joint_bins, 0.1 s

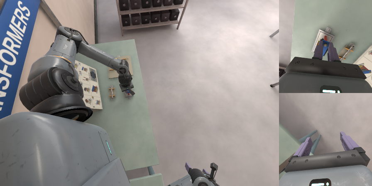R joints -4 -6 5 106 59 -94 72, 398 -280 142, 18 15 -97, 68 -73 1, 94. L joints 15 74 -60 110 -52 -29 -164, 260 394 100, 0 0 -100, -100 8 0, 20. Torso joints 616. Base. Head 62 69. Camera 186 49 923, 17 32 -93, 88 -47 0

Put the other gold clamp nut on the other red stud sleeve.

128 128 128 128 128 128 128 255 130 133 130 135 123 129 134 55 128 128 128 128 128 128
